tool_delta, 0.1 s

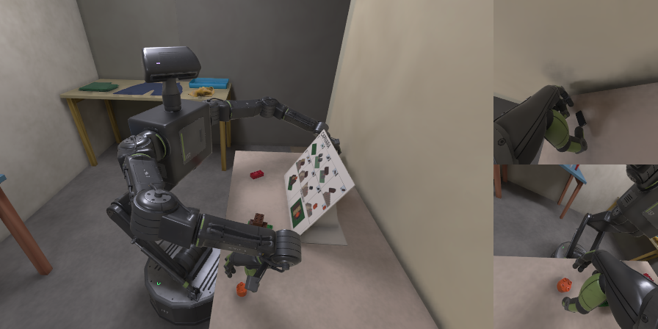R 2 624 400, -1 100 -1, -80 0 60, 62, tips 15 8 124, 23 86 125, 6 86 125, -10 40 66, -21 39 60. L 481 664 1142, 0 100 0, -89 0 -46, 28, tips 16 -17 107, 16 -76 107, 6 -44 75, -10 -40 67, -21 -39 60. Base. Camera 680, 1 52 85, 100 -2 0

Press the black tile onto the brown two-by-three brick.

R500500500t500500500i500500500m500500500r500500500l500500500 L499500504500500500501t500500500i500501500m500501499r500500500l500500500 B500500500
